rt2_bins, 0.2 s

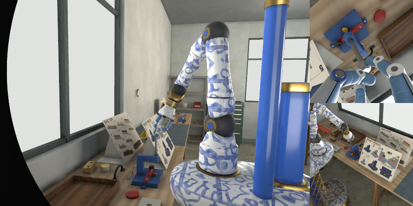R 341 -180 244, 38 19 -91, 79 44 42, 19, tips 0 16 126, 18 8 150, -15 6 149. Base. Camera 103 764 485, 26 -96 -9, -96 -27 2

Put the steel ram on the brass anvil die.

0 129 128 126 128 128 128 248 128 128 128 128 128 128 128 128 128 128 128 128
